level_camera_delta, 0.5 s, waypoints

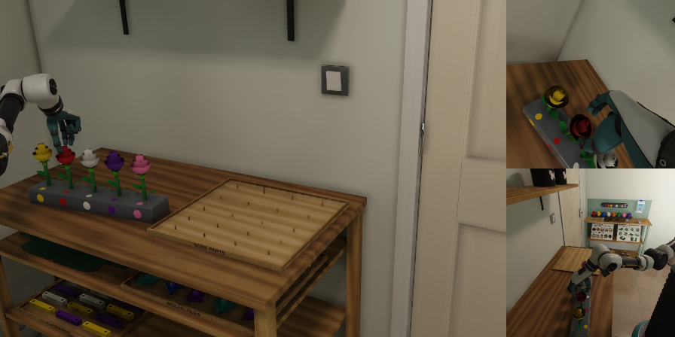R -590 500 1537, 0 100 0, 7 0 100, 49, tips 15 15 125, 24 78 125, 7 79 126, -10 41 65, -22 39 59. Base. Camera 693, -2 37 93, 100 5 0

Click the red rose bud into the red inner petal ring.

R497451496t500500500i500499500m500500500r500499500l500500500 B500500500
